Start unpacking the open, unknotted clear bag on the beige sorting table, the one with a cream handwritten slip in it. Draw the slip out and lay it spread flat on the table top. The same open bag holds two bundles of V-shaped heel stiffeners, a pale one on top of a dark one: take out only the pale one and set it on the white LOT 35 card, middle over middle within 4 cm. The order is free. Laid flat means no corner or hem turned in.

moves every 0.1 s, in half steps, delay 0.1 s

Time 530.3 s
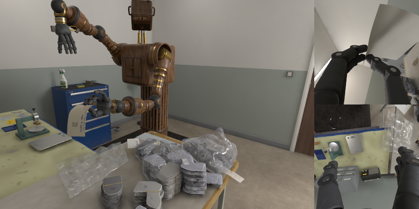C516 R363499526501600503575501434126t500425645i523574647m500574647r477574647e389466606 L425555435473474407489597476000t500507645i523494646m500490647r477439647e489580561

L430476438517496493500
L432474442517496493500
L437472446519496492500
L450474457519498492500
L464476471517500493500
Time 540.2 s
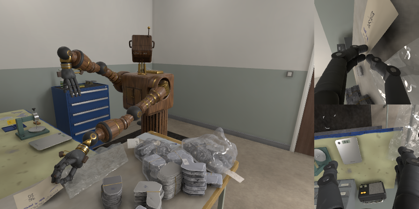C516 R363561527501600503576501434126t500425645i523574647m500574647r477574647e389529606 L398630411474539412512592538000t500507645i523493646m500490647r477439647e459594536

Li500489501m500489501r500514501
Li500487502m500488501r500509499
Lt500502500i500487501m500488501
Li500488500m500488500
Li500488500m500488500
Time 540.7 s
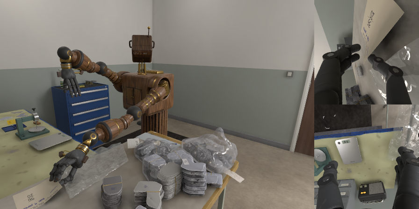C516 R363561527501600503576501434126t500425645i523574647m500574647r477574647e389529606 L398630411474539412512592538020t500512645i523476647m500475647r477458647e459594536

Li500487500m500488500
Li500489500m500491500
hold
hold
hold
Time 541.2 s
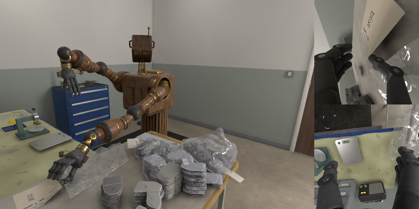C516 R363561527501600503576501434126t500425645i523574647m500574647r477574647e389529606 L398630411474539412512592538035t500513645i523459647m500460647r477459646e459595536

hold
hold
L511490512497500502500
L512494518
L511498527498502501500
L508496526
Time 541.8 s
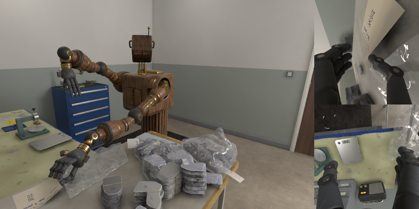C516 R363561526501600503576501434126t500425645i523574647m500574647r477574647e389529606 L399629413473538412511592537036t500513645i523459647m500460647r477459646e462603539

L509496521
L510496522497500499500
L513496530496498501500
L510496529497498502500
L505496518
